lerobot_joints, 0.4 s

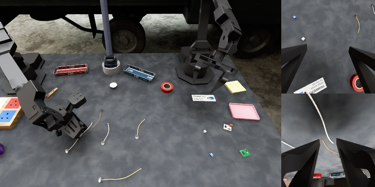R joints 37 37 76 31 73 -107, 395 -92 34, -34 36 -87, -74 -68 0, 26. L joints 3 -28 133 30 51 140, 346 376 176, 41 -41 -82, -52 -84 16, 66. Camera 774 111 614, -68 5 -73, 7 100 0
{"right_j1.pos": 36.9, "right_j2.pos": 37.5, "right_j3.pos": 75.8, "right_j4.pos": 31.1, "right_j5.pos": 72.9, "right_j6.pos": -106.7, "right_grip.pos": 39, "left_j1.pos": 3.0, "left_j2.pos": -27.5, "left_j3.pos": 132.9, "left_j4.pos": 29.7, "left_j5.pos": 51.0, "left_j6.pos": 140.2, "left_grip.pos": 100}

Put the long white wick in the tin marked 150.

{"right_j1.pos": 37.6, "right_j2.pos": 39.0, "right_j3.pos": 76.8, "right_j4.pos": 31.8, "right_j5.pos": 70.7, "right_j6.pos": -107.5, "right_grip.pos": 39, "left_j1.pos": 3.0, "left_j2.pos": -27.5, "left_j3.pos": 132.9, "left_j4.pos": 29.7, "left_j5.pos": 51.0, "left_j6.pos": 140.2, "left_grip.pos": 100}
